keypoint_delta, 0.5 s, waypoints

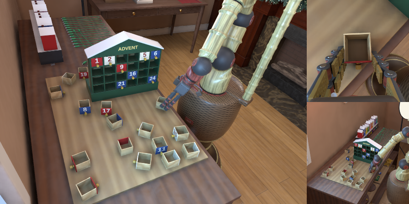R 148 730 854, -40 90 14, 32 0 95, 49. Camera 778, 7 65 76, 99 -11 0

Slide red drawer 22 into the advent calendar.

R462464485490495534508494513
